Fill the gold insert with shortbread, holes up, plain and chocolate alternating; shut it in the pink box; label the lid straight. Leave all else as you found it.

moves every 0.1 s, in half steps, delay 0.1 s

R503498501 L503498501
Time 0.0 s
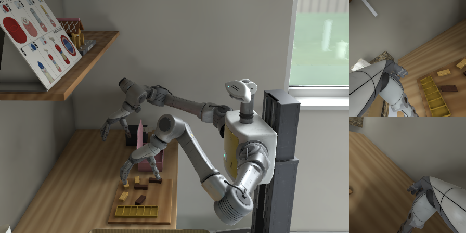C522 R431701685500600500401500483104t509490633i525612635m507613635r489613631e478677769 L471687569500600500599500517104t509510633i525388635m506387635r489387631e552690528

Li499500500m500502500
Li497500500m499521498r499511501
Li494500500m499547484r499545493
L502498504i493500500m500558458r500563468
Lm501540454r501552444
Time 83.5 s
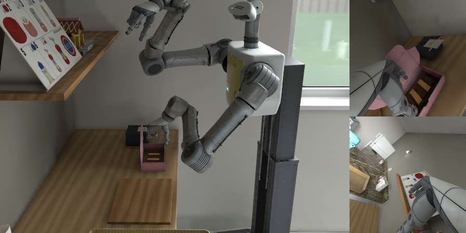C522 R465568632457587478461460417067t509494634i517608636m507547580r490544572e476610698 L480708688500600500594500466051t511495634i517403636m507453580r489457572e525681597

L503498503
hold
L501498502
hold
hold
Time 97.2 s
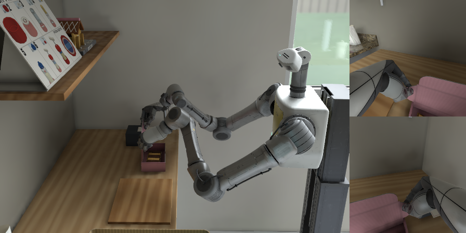C522 R463700716470582451419505559000t518546634i520559635m507548568r489546560e566716741 L466700658466582546577496563000t518454633i519442635m507452568r488454561e537709587

R529506481472544501500 L529506516528454503500e521520548
R529508481471542504500 L528508518529456507500e529528551
R524510481470538507500 L526510519531460510500e534532546
R520512480468534508500 L522512519534464511500e535532539
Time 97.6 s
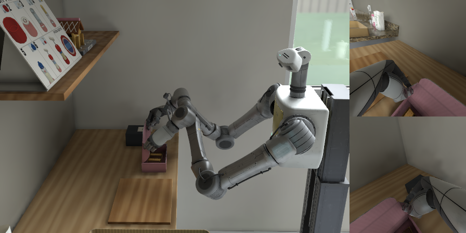C522 R468701714452571448442519580000t518547633i520559636m507548568r489546560e569724730 L470701660448571547552483584000t518454633i519441635m507452568r488454561e541712595

R515512480469532509500 L517512519532468514500
R511512480474526510500e521526462 L514512516525474513500
R505510482482518508500e517516490 L509510516519480509500
R502506486489510505500t504514495i501482493e511508500 L505506511511490506500
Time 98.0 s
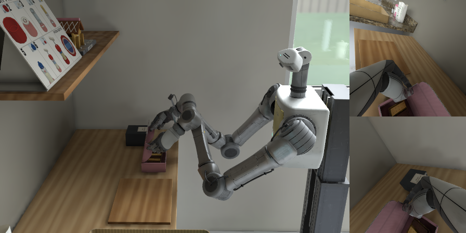C522 R471702712434555449461533586000t518546634i520560636m507548568r489546560e574732720 L473702663430556545532467589000t518455634i519440636m507452568r488454561e548718602

Rt504514495
Rt504514495 L499502507
Rt505515494
Rt505515494
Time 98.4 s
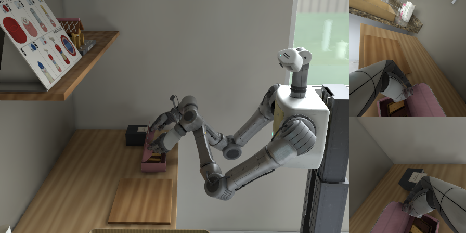C522 R472702712430551450465536586000t518545634i519560636m507548568r489546560e576733721 L474703663426552544528464589000t518455634i519440636m507452568r488454561e549720603

Rt505513495i502484494 Lt503487495i501517494r500499499
R499504487t505511496i501487495 L500504509t504490496i501515495
R501506487t504509497i500488496 L502506510502504504500t503491497i501513496
R503508488498496501500t504508497i500489496 L506508508501504506500t504490497i502511497
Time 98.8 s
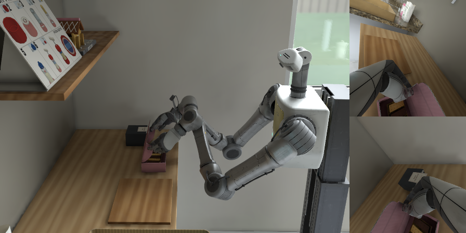C522 R472703712430551450465536587000t518545634i519560636m507548568r489546560e576733720 L474703663426552544528464589000t517457634i517440636m507452568r488453560e549719604

R508510488497496503500t505508498i501491497 L510512509501504508500t504490497i502510497
R511516491497496503500t504508497 L514516507501504513500t504491497i501509497
R516520491498496505500t504509498i501492498 L516520506503504516500t504491497r500500501
R516524491498496505500t504509497i500493498m500500501 L518526507502504519500t504491497
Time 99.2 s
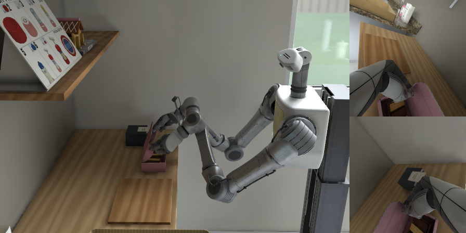C522 R474704711429549449464536586000t517542635i518559635m507548568r489546560e579735720 L476704664423546544531466589000t517458635i518440636m507452568r488453560e551722601

R516526491498498505500t504509497r500500501 L520530506503504521500t504491498i501508498m500500501
R518526492503506507500t504508497e538518507 L519530504503506523500t504492498r500501501e520524461
R520526491510514507500t504508498m500500501e539514518 L520528500502510523500t504492498m500500501
R520528496516514506500t504507498e535514511 L518532496499512522500t504492497m500500501
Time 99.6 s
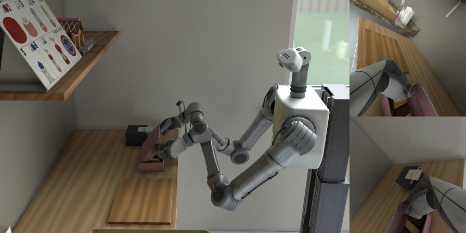C522 R478709711426545451463534587000t517543634i517561636m507548568r489546561e587739720 L480709664418533546537470588000t517458635i517439636m507452569r488453561e556728595

R517530499518512505500t503506498m500500501e535516500 L516534493496512521500t504492498
R513528501516512506500t503506498r500500501e529514496 L512530492495512518500t504492498r501500501
R509524500516510506500t503506499i501493498m500500501e524510494 L509526491496512515500t504492498
R506518499512508503500t503506499 L506518495497508508500t504492497m500500501
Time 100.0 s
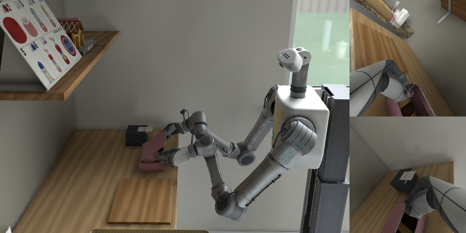C522 R481714712419547465472521594000t517544634i517559635m507548569r489546562e595742721 L483715663417522551548479585000t517458635i517440636m507452569r489454562e559732585

R504512498507506501500t503506498 L505512498499506503500t504492497
Rt503506498r500499500 Lt504492497
Rt503506498 Lt504492498
Rt503506498 Lt504492498
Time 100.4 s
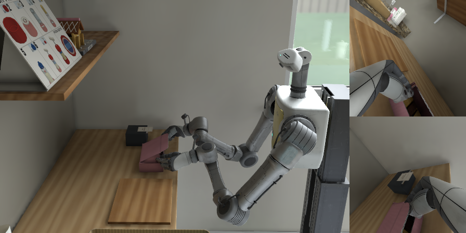C522 R482717712416547472476515596000t517544634i518559635m507548570r489546562e597743719 L483718663418519555552482584000t517458634i517440636m507452570r489454562e560732580

Rt503506498 Lt504492498
Rt503505498i501495498 Lt503494498i501506498
Rt503504499i501496499m500500501r500500501 Lt501498499i500502499
Rt502504499i500497499m500500502 Lt500501500i500499500
Rt502504499m500499502r500500502
Rt502503499m500499502r500499502 Lt500501500i500499500
Rt502503499m500500502r500499502 Lt500501500i500499500
Rt501503499i500497499m500500502 Lt500503500i500497500
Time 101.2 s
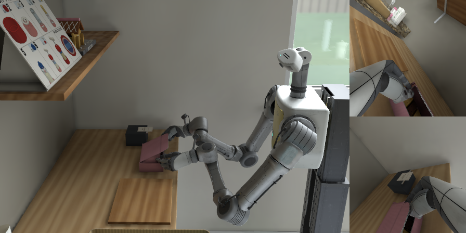C522 R482717712417547472476515596000t517544634i517559635m507547572r489545564e597743719 L484718663419519555552482583000t517460635i517438636m507452570r489454562e560732580

R501500497t501503499r500500501 Lt499506499i499493499m500500502r500501503
Rt501503499i500498499r500500501 Lt499505500i499493499m500502504r500501505
Rt501503499m500500501 Li499494499m500501504r500501506
Rt501503499r500500501 L506498499t500501500i500499500r500501505
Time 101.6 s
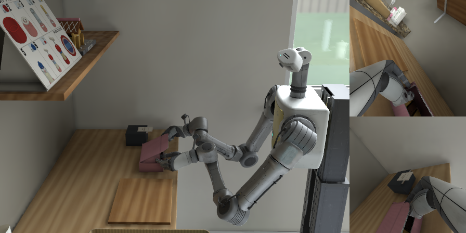C522 R482717712417547471476515596000t517543634i517559635m507547574r489544566e597744719 L484718663419519555552482583006t516465634i517433635m507452573r490455565e560732580

L529496500i500501500m499500502r500501504
Rt501502500 L552492499498502501500m499500502
L560478482486510508500i500502500m500500502
L553462466472522515500t500503500i500498500m500500502e516506438
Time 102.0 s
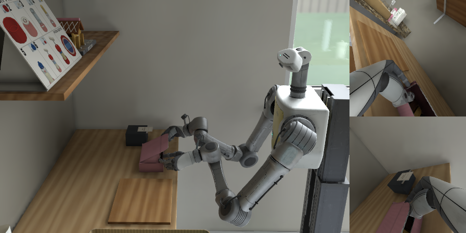C522 R482717712417547471476515596000t517543634i517559635m507547575r489544567e597744719 L489717663419519555553483583007t516466634i517431635m507453576r490456571e563734580

L536454467461530520500t499506500i500495500m500500502e517504431
L519450478453534523500t498509500i499491500m500500502e491482425
L504452498452536526500t498511500i499490500m500500502e454454426
L490454513452538526500t498511500i499489500m500500502e435434433
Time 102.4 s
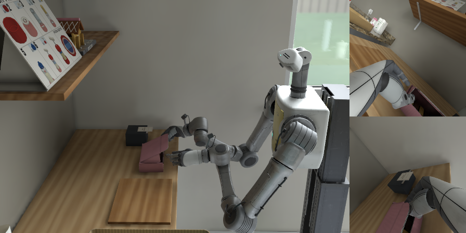C522 R482717712417547471476515596000t517543635i517560635m507547575r489544567e597743719 L498709658428526565569512572015t515472634i517427635m507453578r490456571e564734566

L485456520453536523500t498511500i500489500e430424441
L485454524453536523500t498511500i500489500e429414448
L483454525451538524500t498510499i500490500e431404452
L483454525451538524500e434396455
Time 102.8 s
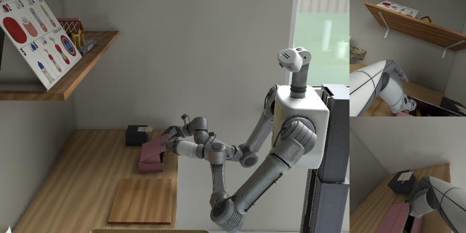C522 R482717712417547472476515596000t517543635i517559635m507547575r489544567e597744719 L495700662441539571579546540036t513485634i516412635m507453580r490456571e550718554

L483458530451538524500e436390465
L480462535451538524500t500501500e440386478
L477468543453536523500e444386492
L475476553453536523500e447384508
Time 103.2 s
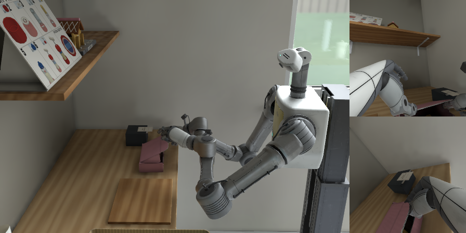C522 R482717712417547472476515596000t517543635i517559635m507547575r489544567e597744719 L492692669452555568573568497046t512492633i516406635m507453580r490456571e536695547

L469488564453538523500e449388529
L468498571452536521500
L471502563462530517500
Rt501502499 L480500548473522512500
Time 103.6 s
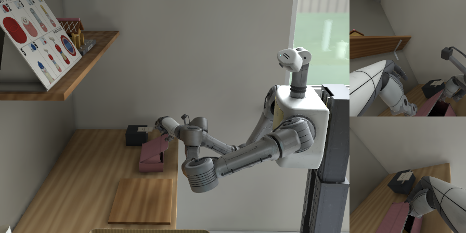C522 R482717712417547472476515596000t517543635i517559635m507547575r489544567e597744719 L486691682458570558555571455046t512492634i516406635m507453580r490456571e525672553

Rt500501500i500499500 L489498525485512506500
Rt500499500i500501500
R502498499
Rt500499500i500501500
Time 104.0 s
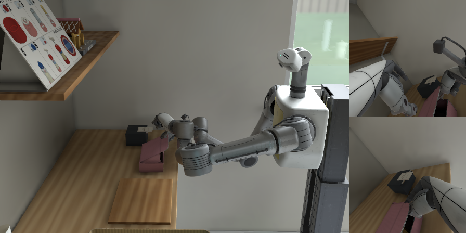C522 R482717712417547471476515596000t517543635i517560635m507547575r489544567e597744719 L483691688459574553545567441046t512492634i516406635m507453580r490456571e522664559

Rt500499500i500502500
Rt499497500i499504500 L503498501
Rt499492500i499508500m500500501r500500501
Ri499506500m500500502r500499503
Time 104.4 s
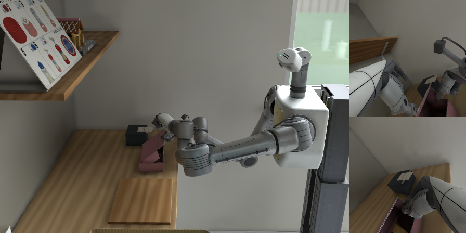C522 R481718712417547471476515596000t517541635i517562635m507547575r489544567e597744719 L483691688460574553545567441046t512492634i516406635m507453580r490456571e522664559

Ri499503500m500500502r500499504
Rm500500502
Rm500500502
hold
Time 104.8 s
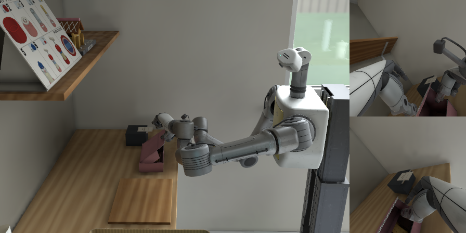C522 R481717712417547471476515596007t516534635i516568635m507547578r489543571e597744719 L483691688460574553545567441046t512492634i516406635m507453580r490456571e522664559

Rm500500502
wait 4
R501500502
hold
hold
hold
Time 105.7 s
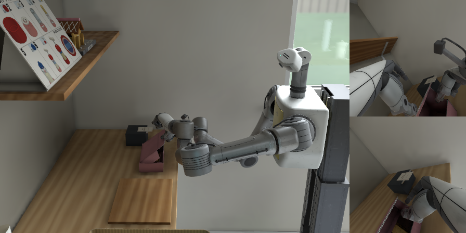C522 R481718712417547471476515596007t516534635i516568635m507547580r489543571e597744720 L483691688460574553545567441046t512492634i516406635m507453580r490456571e522664559

R530496500
R557490505501500497500
R563468529511492491500e517494543
R551448552522480479500e487472584
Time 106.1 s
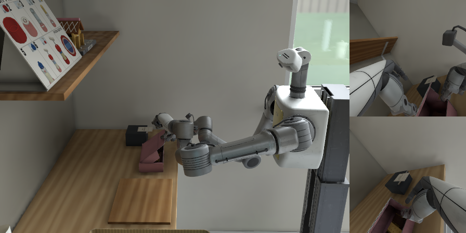C522 R489716714418549471476515596007t516534635i516568635m507547580r489543571e601745719 L483691688460574553545567441046t512492634i516406635m507453580r490456571e522664559

R513442560533472470500e447446602
R477442556539466465500e417422605
R452448545540462462500e408408593 L500500500
R442454532541460464500e412404578
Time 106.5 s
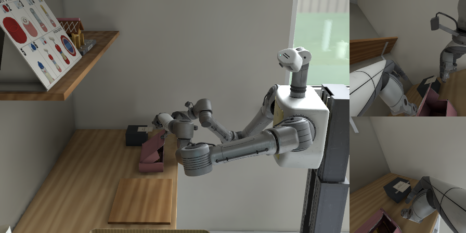C522 R490706726438573471456499590007t516534635i516568635m507547580r489543571e593735739 L483691688460574553545567441046t512492634i516406635m507453580r490456571e522664559

R437464517538456468500
R432472504537452470500
R428482490534450474500
R425490479531448475500
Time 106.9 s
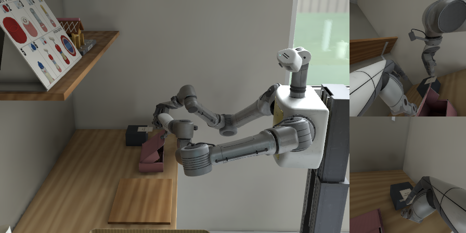C522 R477701729468592479427490568007t516534635i516568635m507547580r489543571e575715753 L483691689459574553545567441046t512492634i516406635m507453580r490456571e522664559

R425496474530446478500
R428498471526444480500
R436502465522442481500
R445506459517440484500
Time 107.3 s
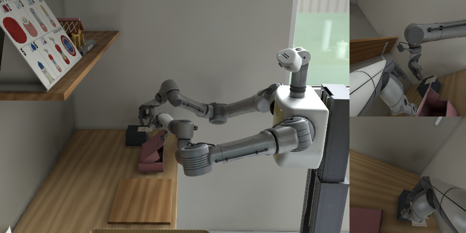C522 R462701725492599491405495531007t516534635i516568635m507547580r489543571e561698754 L483691689459574553545567441046t512492634i516406635m507453580r490456571e522664559

R457512451511436486500
R468518447504434489500
R477522444498434490500
R481524443495436489500
